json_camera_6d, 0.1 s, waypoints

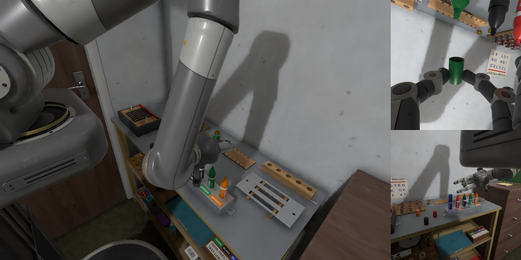R 64 36 632, 43 -13 89, -90 -12 42, 18, tips 0 -22 176, 30 101 174, 0 19 178, -30 95 176. Base. Camera 584, 2 -83 -55
{"arm": {"position": [0.064, 0.036, 0.632], "rotation": [-0.051, 0.984, 0.169, -0.901, -0.118, 0.417], "gripper": 0.018, "thumb": [0.000, -0.022, 0.176], "index": [0.030, 0.101, 0.174], "middle": [0.000, 0.019, 0.178], "ring": [-0.030, 0.095, 0.176]}, "base": [0.000, 0.000, 0.000]}

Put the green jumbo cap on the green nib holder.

{"arm": {"position": [0.054, 0.066, 0.604], "rotation": [-0.041, 0.907, 0.420, -0.825, -0.268, 0.498], "gripper": 0.003, "thumb": [0.000, -0.011, 0.172], "index": [0.030, 0.101, 0.174], "middle": [0.000, 0.002, 0.171], "ring": [-0.030, 0.096, 0.176]}, "base": [0.000, 0.000, 0.000]}
